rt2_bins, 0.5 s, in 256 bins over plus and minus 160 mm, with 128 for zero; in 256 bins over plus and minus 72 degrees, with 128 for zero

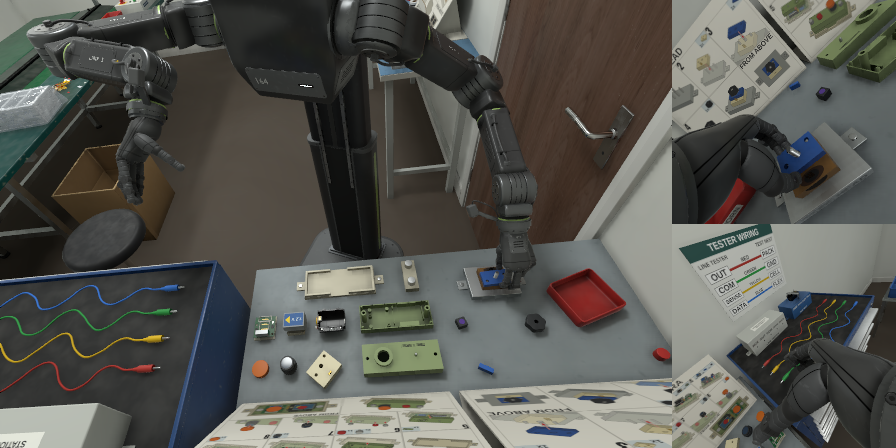R 481 -64 1190, 39 71 -58, 75 -61 -24, 81, tips 13 -10 103, 18 89 104, 3 90 105, -11 90 102, -24 88 86. L 243 547 846, 0 0 -100, -90 -43 0, 29, tips 13 -19 104, 19 -61 105, 6 -61 105, -8 -34 52, -17 -33 47. Base. Camera 745 453 1563, -55 -35 -76, -40 91 -13

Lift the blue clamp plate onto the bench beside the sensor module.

0 128 128 128 128 128 128 0 128 128 128 128 128 128 128 128 128 128 128 128 128 128 128 150 130 170 128 128 128 210 128 128 128 128 128 128 128 128 128 128 128 126 127 128 126 128 128 128
